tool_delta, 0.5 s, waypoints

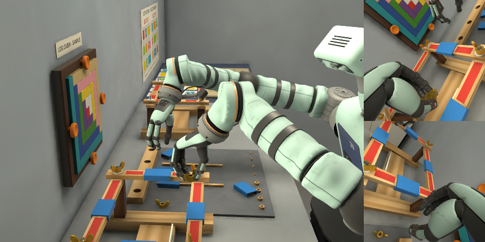R -54 423 1020, 0 100 0, -59 0 -81, 28, tips 13 19 104, 17 60 105, 3 60 105. L 18 402 796, 0 100 0, 91 0 -41, 9, tips 13 -27 104, 18 -49 105, 3 -48 105. Base. Camera 625, 0 33 94, 100 0 0

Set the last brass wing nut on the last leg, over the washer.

R499501601500500500501t500500500i500499500m500499500 L500500500500500500491t499491498i500505498m500504498 B500500500
